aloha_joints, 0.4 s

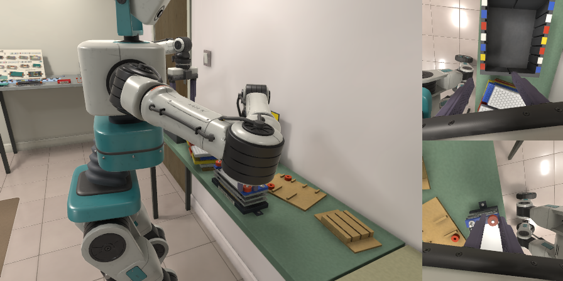R joints 70 63 -73 130 -98 94 168, 341 -246 84, 0 0 -100, -97 23 0, 32. L joints 92 85 -77 134 100 -101 -19, 301 335 176, 0 0 -100, 94 35 0, 91. Torso joints 347. Base. Camera 1 -863 500, 32 87 -37, 94 -33 2
[1.600, 1.479, -1.343, 2.340, 1.751, -1.756, -0.334, 0.71, 1.214, 1.105, -1.280, 2.273, -1.710, 1.649, 2.939, 0.25, 0.347, 0.000, 0.000, 0.000]

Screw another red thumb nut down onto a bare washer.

[1.603, 1.478, -1.340, 2.338, 1.756, -1.761, -0.333, 0.71, 1.361, 1.078, -1.243, 2.252, -1.559, 1.742, 2.852, 0.25, 0.345, 0.000, 0.000, 0.000]
